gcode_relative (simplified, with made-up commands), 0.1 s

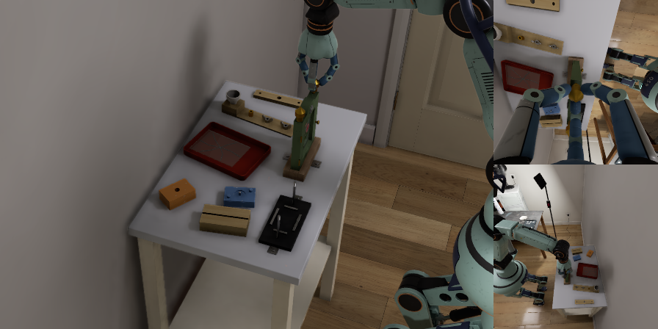R 467 -90 213, 0 0 -100, -93 37 0, 19, tips 0 -17 146, 15 9 146, -16 9 146. Base. Camera 43 1356 1315, 28 -68 -68, -92 -39 1

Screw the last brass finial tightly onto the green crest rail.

G91 G1 X0.2 Y-0.1 Z-1.9 A0.0 B0.0 C0.0 S4.2
